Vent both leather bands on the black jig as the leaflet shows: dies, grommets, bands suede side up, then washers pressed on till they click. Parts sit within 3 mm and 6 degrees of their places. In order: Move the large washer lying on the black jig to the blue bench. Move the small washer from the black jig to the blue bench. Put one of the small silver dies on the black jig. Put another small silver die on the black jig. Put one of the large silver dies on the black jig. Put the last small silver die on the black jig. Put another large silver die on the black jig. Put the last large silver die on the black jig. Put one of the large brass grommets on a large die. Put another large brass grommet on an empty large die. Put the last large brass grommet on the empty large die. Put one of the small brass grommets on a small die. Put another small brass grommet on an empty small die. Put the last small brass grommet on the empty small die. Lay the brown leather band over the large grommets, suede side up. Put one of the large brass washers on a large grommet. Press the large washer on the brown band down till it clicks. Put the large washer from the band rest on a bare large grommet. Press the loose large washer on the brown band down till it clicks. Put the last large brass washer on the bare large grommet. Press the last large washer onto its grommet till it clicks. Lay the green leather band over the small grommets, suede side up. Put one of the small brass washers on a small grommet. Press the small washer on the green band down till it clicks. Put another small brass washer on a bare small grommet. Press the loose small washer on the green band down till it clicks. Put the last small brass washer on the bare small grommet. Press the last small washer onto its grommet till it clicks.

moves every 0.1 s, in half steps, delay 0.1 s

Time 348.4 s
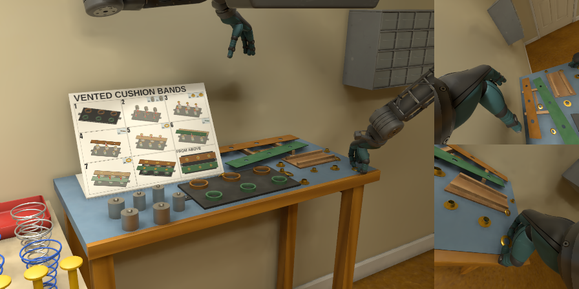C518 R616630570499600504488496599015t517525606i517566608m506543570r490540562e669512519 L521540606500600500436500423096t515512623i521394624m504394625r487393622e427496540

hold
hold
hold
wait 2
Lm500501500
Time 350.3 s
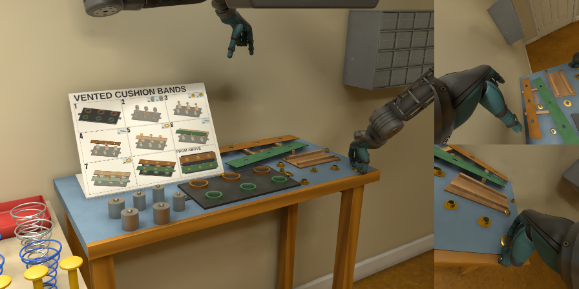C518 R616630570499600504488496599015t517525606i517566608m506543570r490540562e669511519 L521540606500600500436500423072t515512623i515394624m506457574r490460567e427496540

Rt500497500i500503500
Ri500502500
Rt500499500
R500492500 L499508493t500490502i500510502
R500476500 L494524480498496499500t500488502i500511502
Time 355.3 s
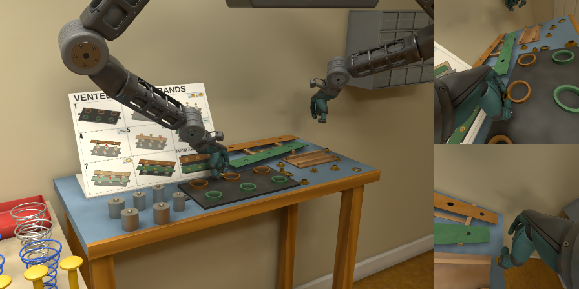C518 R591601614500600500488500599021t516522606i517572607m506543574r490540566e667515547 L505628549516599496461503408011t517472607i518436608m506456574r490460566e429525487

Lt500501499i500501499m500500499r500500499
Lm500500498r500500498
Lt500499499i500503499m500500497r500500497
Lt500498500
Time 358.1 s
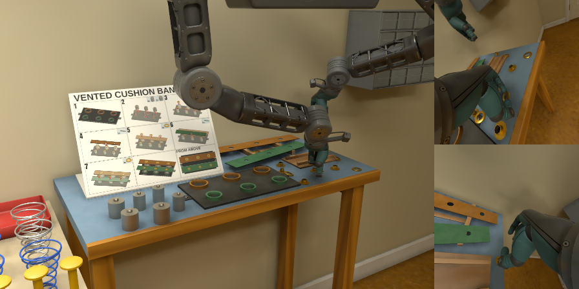C518 R591601614500600500488500599021t516522606i517572607m506543574r490540566e667515547 L579627552501600503473503404010t517472606i518437608m506456570r490460563e491548498

hold
L498500499
hold
hold
hold
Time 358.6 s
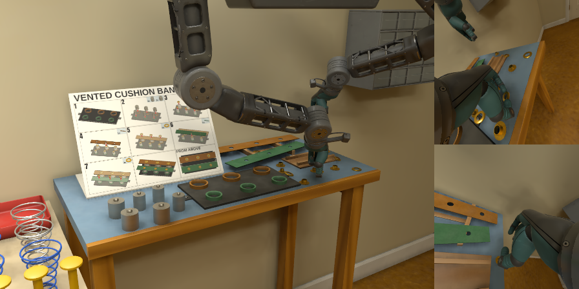C518 R591601614500600500488500599021t516522606i517572607m506543574r490540566e667515547 L579627552501600503473503404010t517472606i518437608m506456570r490460563e490548498

hold
L500502500
L500506500
L500510500
L500512500
L500510500
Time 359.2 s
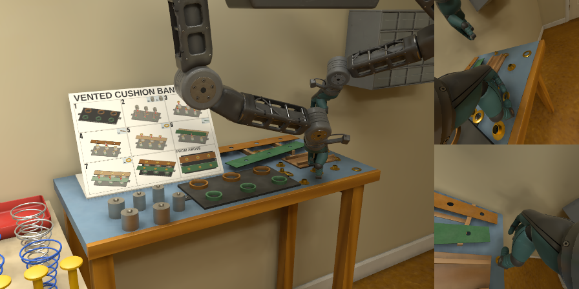C518 R591601614500600500488500599021t516522606i517572607m506543574r490540566e667515547 L579629552501600503473503404010t517472606i518437608m506456570r490460563e491548498

L502510501
L500510500
L500510500
L500510500
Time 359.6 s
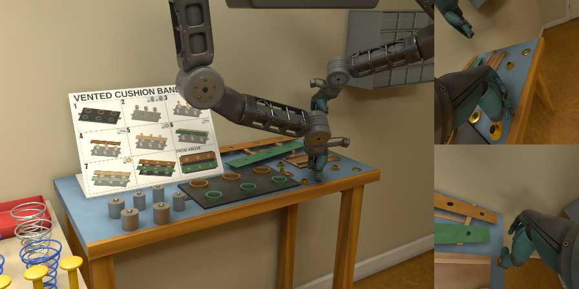C518 R591601614500600500488500599021t516522606i517572607m506543574r490540566e667515547 L579630552501600503473503404010t517472606i518437608m506456570r490460563e492548498

L500512500
L500500500
hold
hold
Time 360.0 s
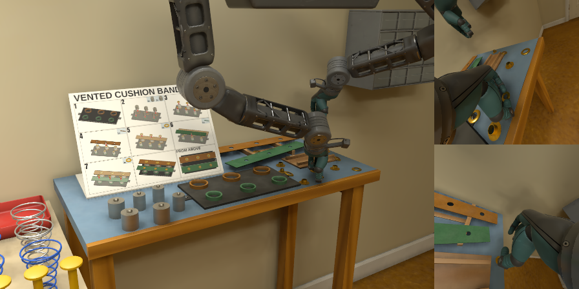C518 R591601614500600500488500599021t516522606i517572607m506543574r490540566e667515547 L580631552501600503473503404010t517471606i518437608m506456570r490460563e492548498

L498500499
hold
hold
hold
Li500501500
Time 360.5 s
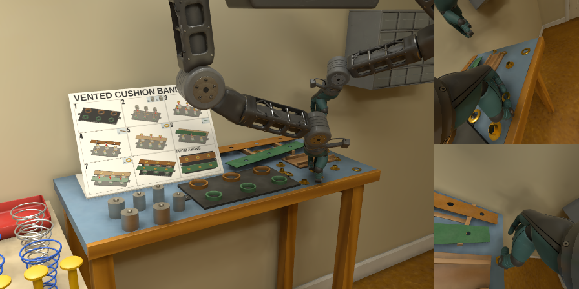C518 R591601614500600500488500599021t516522606i517572607m506543574r490540566e667515547 L579631552501600503473503404010t517471606i518437608m506456570r490460563e492548498

Lt500501500i500499500
Lt500504500i500496500
Lt499506502i499494500
Lt499505500
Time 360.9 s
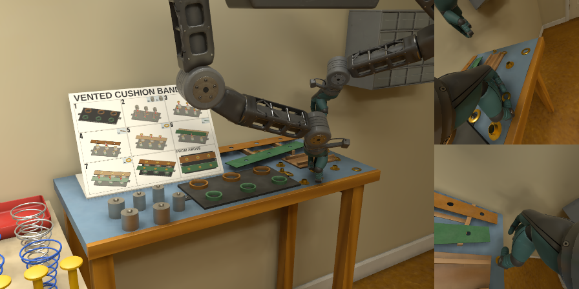C518 R591601614500600500488500599021t516522606i517572607m506543574r490540566e667515547 L579631552501600503473503404012t517473606i518435608m506456570r490460563e492548498

hold
hold
L500496500t500501500
L500476500
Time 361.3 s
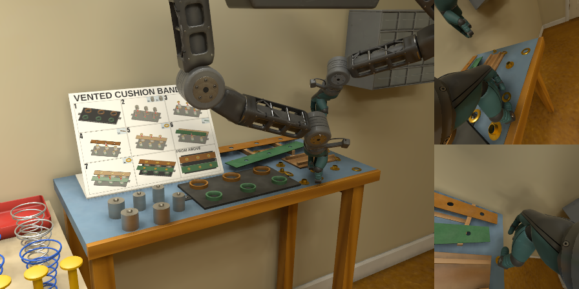C518 R591601614500600500488500599021t516522606i517572607m506543574r490540566e667515547 L579631552501600503473503404019t516477606i517431608m506456570r490460563e492548498

L500454500t500499500i500499500m500500501r500500501
L500446500m500500502r500500502
L500454500m500500503r500500503
L500474500
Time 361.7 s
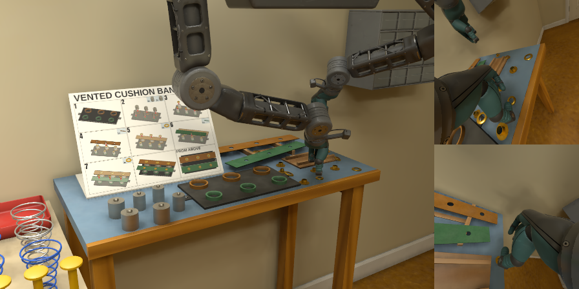C518 R591601614500600500488500599021t516522606i517572607m506543574r490540566e667515547 L579623552501600503473503404019t516477606i517430608m506456571r490460564e489548497

L500490500
Lm500500501
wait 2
Lt501502504i500496506m500500505
Lt501512514i501484515m499498523
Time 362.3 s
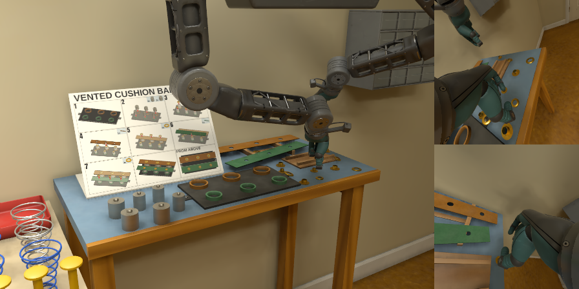C518 R591601614500600500488500599021t516522606i517572607m506543574r490540566e667515547 L579620552501600503473503404019t516477606i517430608m506456574r490460566e489548496

Lt501524518i504472516m498468545
Lt498529511i505473508m500442542
Lt500523502i505486501m501449524
Lt498512499i504493499m502468505
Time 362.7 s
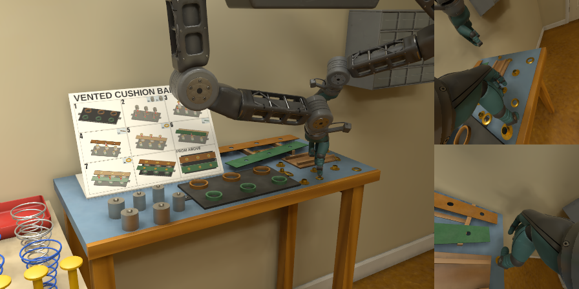C518 R591601614500600500488500599021t516522606i517572607m506543574r490540566e667515547 L579620552501600503473503404071t517500624i520401626m504427621r490460566e489548496

Lm501487499
Lm500494499
hold
Lm500499500
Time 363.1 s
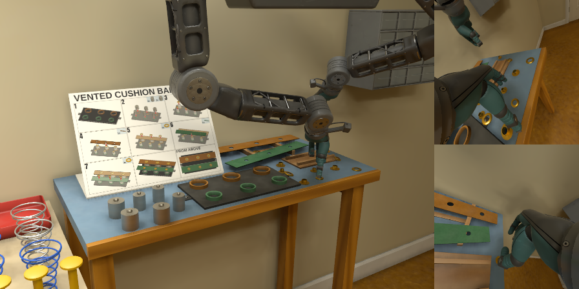C518 R591601614500600500488500599021t516522606i517572607m506543574r490540566e667515547 L579620552501600503473503404096t515512623i524394624m506394625r490460566e489548496

L493494497500498500500t500486501i500514501m500512500
L476484489t500484501i500515501
L450478475500496500500t500486500i500513500m500512500e447500481
L421482462500494500500t500488500i500511500m500512500e422496469
L402490454499492502500t500493500i500511500m500512500e409490459
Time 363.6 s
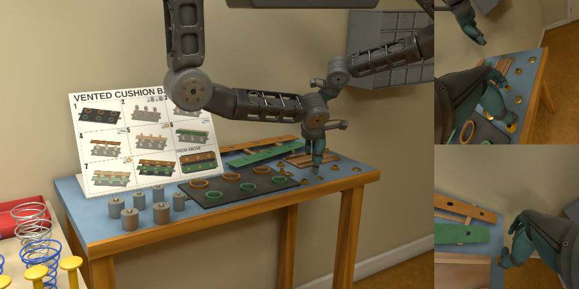C518 R592601614500600500488500599021t516522606i517572607m506543574r490540566e667515547 L572616548501600503475503403071t515495624i524410625m506408625r490460566e479548492

L396496449497492501500t500492500i500505500m500511500e405484453
L396496449498492499500i500504500m500505500e406476451
L395496450500492500500t500498500i500502500m501500500e407468454
L395498450499492502500t500498500i500503500m501500500r500500499e410462455
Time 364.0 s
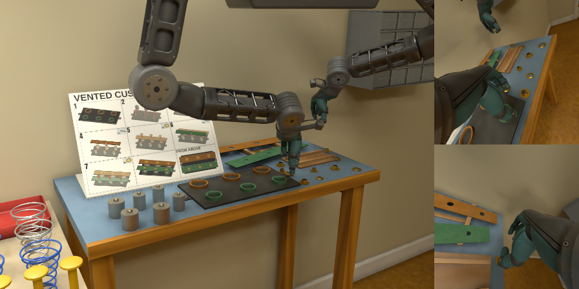C518 R591601614500600500488500599021t516522606i517572607m506543574r490540566e667515547 L551615538501600502480503402052t515486624i524419625m506420625r490460566e459543482

L396498449499492502500t500499500i500501500m500501500r500500501e414456457
L395498450497492501500t500498500i500501500m500503500r500500499
L395498450498492499500t499500500i500499500m500501500r500500501
L395498450500492500500
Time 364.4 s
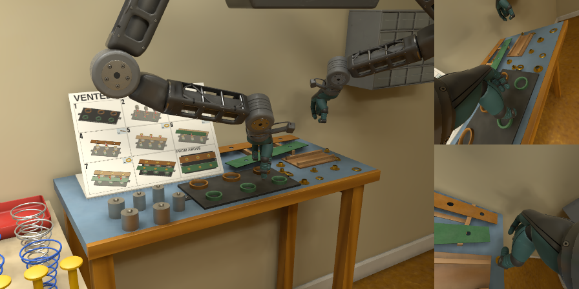C518 R591601614500600500488500599021t516522606i517572607m506543574r490540566e667515547 L529614527501600501486502401049t515485624i524421625m507421625r490460565e442533473

L396498449499492502500t500501500e429434468
L396498449499492502500e432430476
L397498451500492500500
L396498449498494499500i500501500
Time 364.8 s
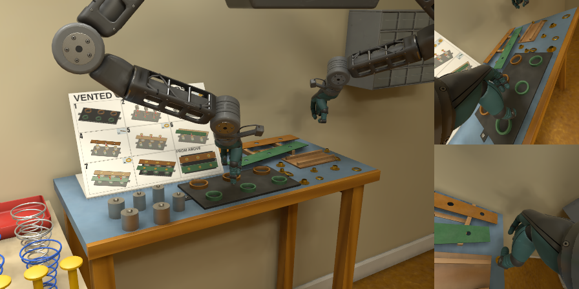C518 R591601614500600500488500599021t516522606i517572607m506543574r490540566e667515547 L510614517500600501491501400050t515486624i524420625m507421625r490460566e431522468

L397498451498494499500
L395498450499492502500
L397498451499492502500
L408498456500494500500
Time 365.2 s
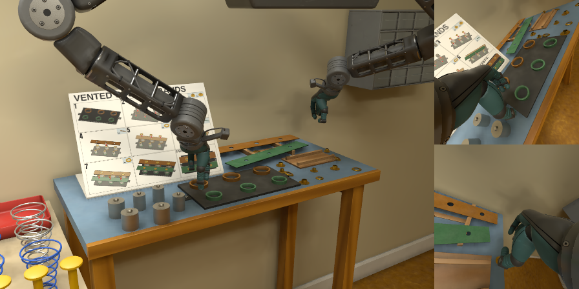C518 R591601614500600500488500599021t516522606i517572607m506543574r490540566e667515547 L489613507501600501495501400050t515486624i524421625m507421625r490460566e420506463

L431498469500494500500
L459500479
L483500490
L493500497
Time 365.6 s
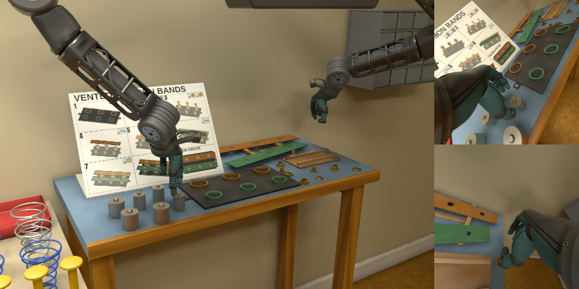C518 R591601614500600500488500599021t516522606i517572607m506543574r490540566e667515547 L473613499501600500499500400050t515486624i524421625m507421625r490460566e415495461

hold
hold
hold
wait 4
L510510498
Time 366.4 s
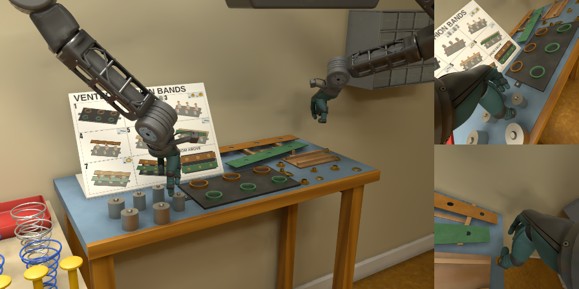C518 R591601614500600500488500599021t516522606i517572607m506543574r490540566e667515547 L473613499500600500499500400050t515486624i524421625m507421625r490460566e415495461

L519520497
L519528497
L512528499
L504528500
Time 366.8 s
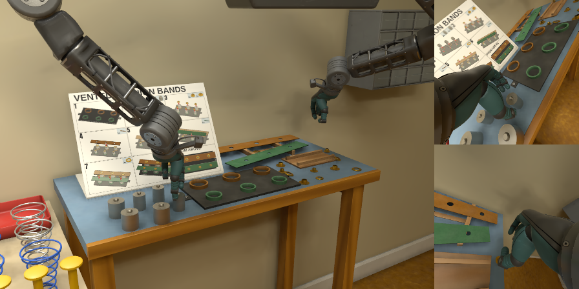C518 R592601614500600500488500599021t516522606i517572607m506543574r490540566e667515547 L476616498500600500499500400050t515486624i524421625m507421625r490460566e417499461

L502524501e507520508
L500516500
hold
hold
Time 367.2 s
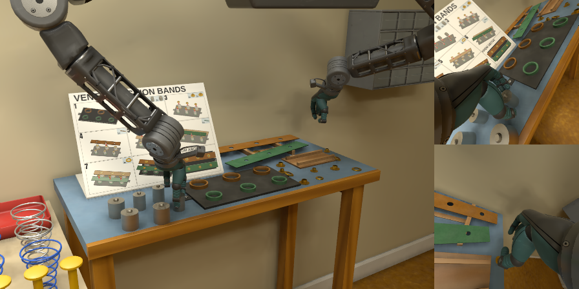C518 R592601614500600500488500599021t516522606i517572607m506543574r490540566e667515547 L476621499500600501499501400050t515486624i524421625m507421625r490460566e419503462

Lt500494500i500506500m500506500
Lt500488500i500512500m500512500
Lt500488500i500512500m500512500
Lt500489500i500505500
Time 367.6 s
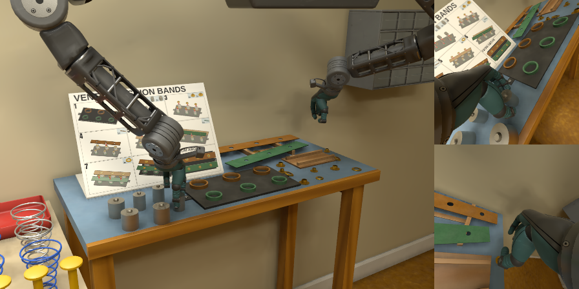C518 R591601614500600500488500599021t516522606i517572607m506543574r490540566e667515547 L476621498500600500499500400039t515480624i524427625m507427625r490460566e419503462

Lt500497500i500501500m500505500
Lt501495499i499505499m499503499r500500499
Lt502481494i498513497m499510496r500500497
Lt503468487i497519494m499516493
L500496500t504465485i498519493m499516492r500500497
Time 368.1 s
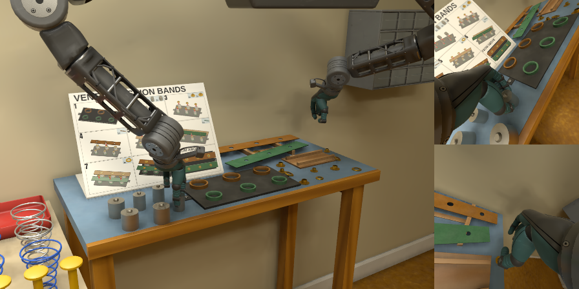C518 R591601614500600500488500599021t516522606i517572607m506543574r490540566e667515547 L476621498500600500499500400025t515474624i524433626m506434625r490460565e419503462

L500482500t504464484i497522492m499518492r500500497
L505464504t504465485
L522450514t504467486i497521493m501517493r500500497
L547446528t503469488i497520494m501515494
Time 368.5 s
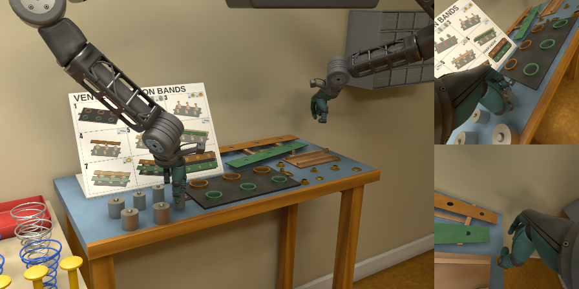C518 R591601614500600500488500599021t516522606i517572607m506543574r490540566e667515547 L476618499500600500499500400023t515472624i524433625m505435625r490460561e418501462

L573460542t503472489i497518494m500514494r500499497
L589478551t503475491i497516495m499513495r500499497
L597490557t502478493i498514496m500511496
L599496558t502479493m501510496r500499498e548582520
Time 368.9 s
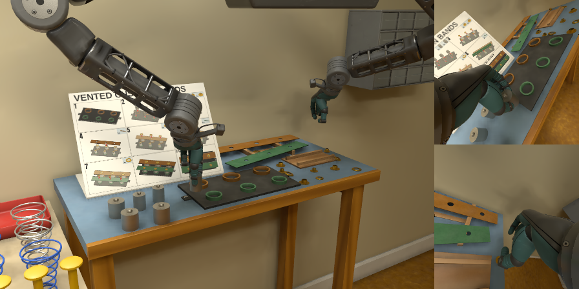C518 R591601614500600500488500599021t516522606i517572607m506543574r490540566e667515547 L492610508500600500499500400023t515472624i524433626m505435625r490459557e422509463

L598498555t502481494i498513496m501509497e554584526
L598498555t502481494r500498499
L598496555t502482495r500499500
L597498557t502480494
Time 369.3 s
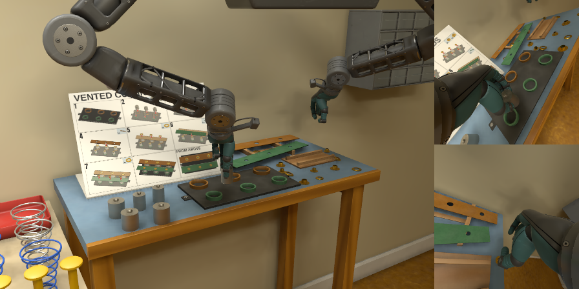C518 R591601614500600500488500599021t516522606i517572607m506543574r490540566e667516547 L510610518500600500500500400024t514473624i525434626m507435625r490457556e431523467

L597498557t503478493i497513496m499510496e578568535
L596498554e580562541
L595502556t503477492i497514496e585554540
L589508551t503475492m500511496e586546539
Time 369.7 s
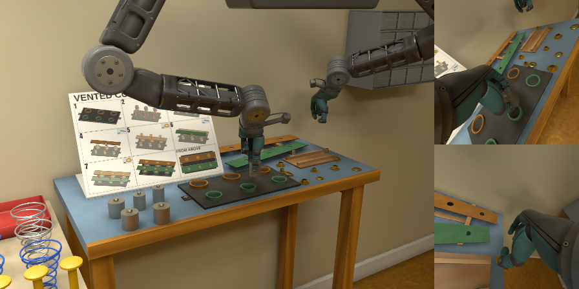C518 R591601614500600500488500599021t516522606i517572607m506543574r490540566e667515547 L530610530500600500500500400024t514473624i525434626m506435625r490457556e447537474

L568514539t503475491i497515495
L540518523
L517514510t503476492
hold
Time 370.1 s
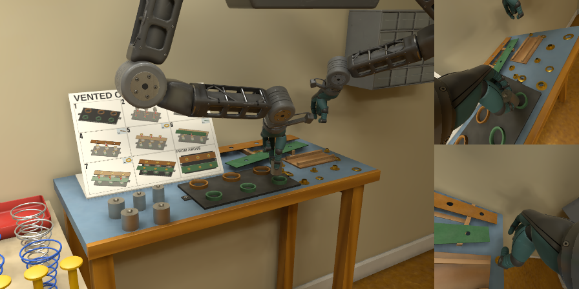C518 R591601614500600500488500599021t516522606i517572607m506543574r490540566e667515547 L545613539500600500500500400024t514473624i524434626m506435625r490457556e462544480

hold
hold
hold
Lt503477493i498514496m500510496
hold
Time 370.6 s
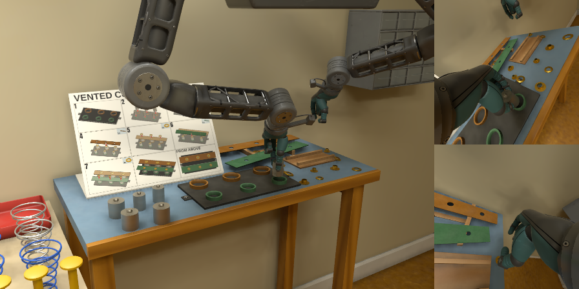C518 R591601614500600500488500599021t516522606i517572607m506543574r490540566e667515547 L545613539500600500500500400024t514473624i524434626m506435625r490457556e462544480

hold
Lt503478493
Lm500509496
Li497513496
hold
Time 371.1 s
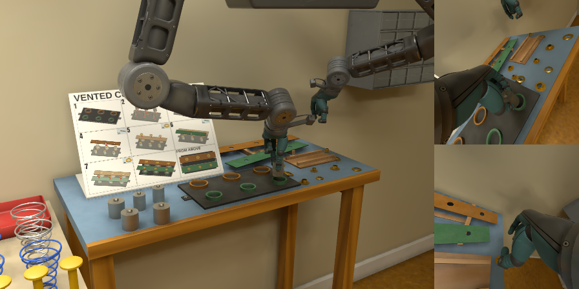C518 R591601614500600500488500599021t516522606i517572607m506543574r490540566e667515547 L545613539500600500500500400024t515473624i525434626m506435625r490457556e462544480

L502500501
L505506502t503477492i498514495m500510496
L511514505
L508518506
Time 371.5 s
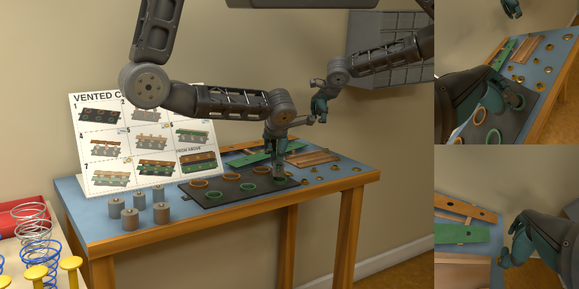C518 R591601614500600500488500599021t516522606i517572607m506543574r490540566e667515547 L546614539500600500500500400024t515473624i524434626m506435625r490457556e462545481

L504518502t504474491i497515495m500511496
L498518499t504473491i497516495
L500516500t504472490m500512495
L502510501
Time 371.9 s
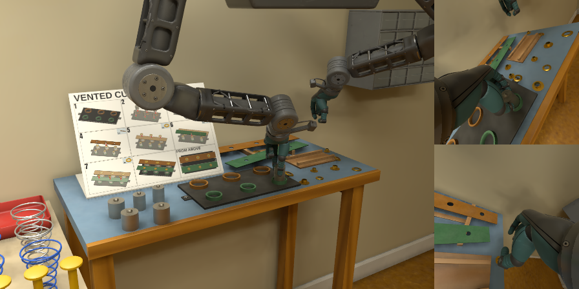C518 R591601614500600500488500599021t516522606i517572607m506543574r490540566e667515547 L546618540500600500500500400024t515473624i524434625m506435625r490457556e464545481

Lt503473491m499511496
hold
Lt503474491
L498502499499500502500t503481494i498512497m500508497
Lt501493499i499504499m500503499
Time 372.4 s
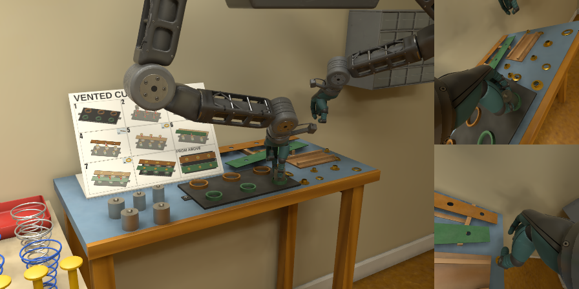C518 R591601614500600500488500599021t516522606i517572607m506543574r490540566e667515547 L547619540500600500500500400024t515473624i524434625m505436625r490457556e465545481

Lt500501500i500499500m500499500
Lt500503500i500497500m500497500
Lt500505500i500495500m500495500
Lt500508500i499491500m501490500r500502504
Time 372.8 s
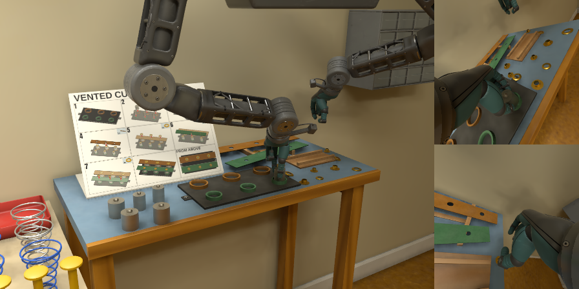C518 R591601614500600500488500599021t516522606i517572607m506543574r490540566e667515547 L546620540500600500500500400031t515477624i524430626m505432625r490457556e465545481

Lt500506500i499493500m501492500r500501505
Lt500503500i500497500r500501505
Lm500499500r500501505
Lr500501505
